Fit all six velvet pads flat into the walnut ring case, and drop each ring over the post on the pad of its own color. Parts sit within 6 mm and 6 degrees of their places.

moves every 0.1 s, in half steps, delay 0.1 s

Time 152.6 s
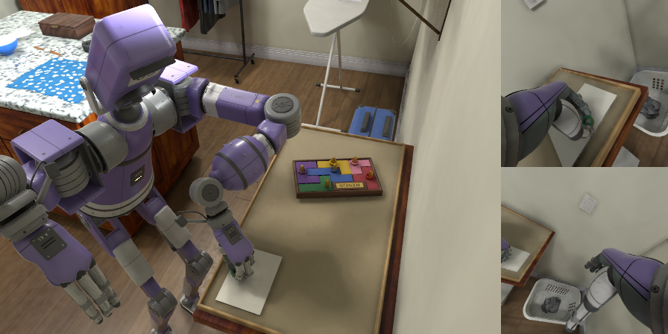C542 R425639333500600500580500441096t515488623i521606624m504606625r487607622e346635341 L480706382500600500433500574020t515472625i524437626m506437625r490459566e514642456

Lt501489497
Li499506499r500500497
Lr500500497
hold
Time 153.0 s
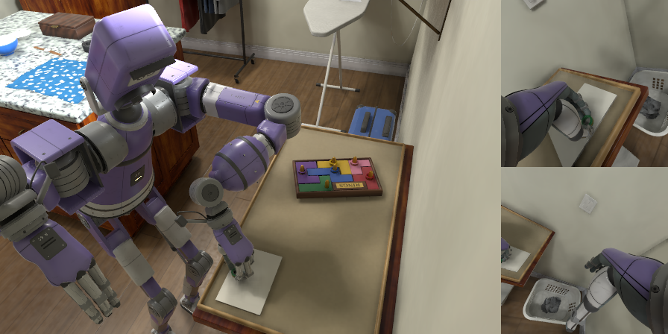C542 R425639333500600500580500441096t515488623i521606624m504606625r487607622e346635341 L480706382500600500433500574018t515471624i524438626m506437625r490459563e514642456

Li499505498r500500497
hold
L500500500r500499497
L500486500e498484496
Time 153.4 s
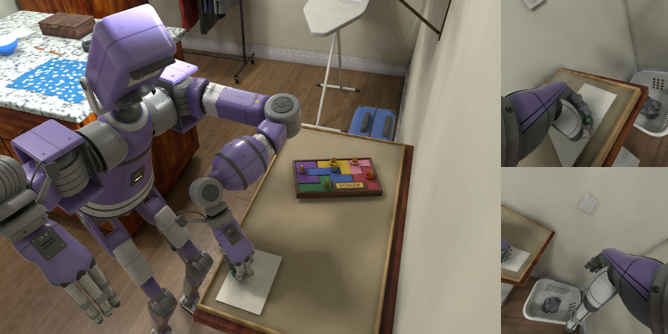C542 R425639333500600500580500441096t515488623i521606624m504606625r487607622e346635341 L480706382500600500433500574018t515471624i524438625m506437625r490459559e514642456

L501470502
L505448506r500499498
L516432515
L536440538
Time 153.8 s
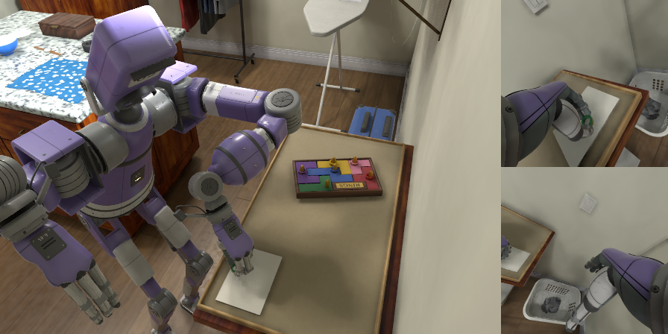C542 R425639333500600500580500441096t515488623i521606624m504606625r487607622e346636341 L481698383500600500433500574018t515471624i524438625m506437625r490458557e515635459

L559456562e522468592
L575474577e524482617
Re500500500 L578492582e515498624
L580500583e506504631
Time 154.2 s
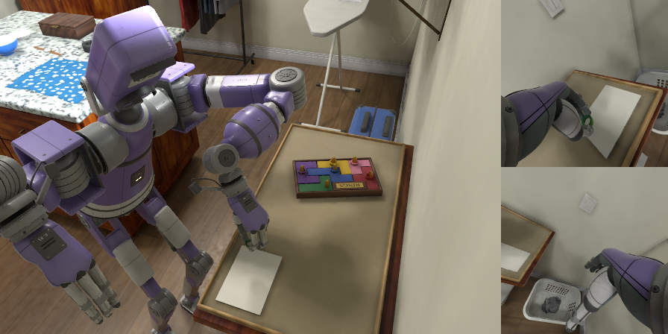C542 R425639333500600500580500441096t515488623i521606624m504606625r487607622e346636340 L497690400500600500433500574018t515470624i524438625m506437625r490458556e520632483

L577500581
L578502582
L578502582
L581500585
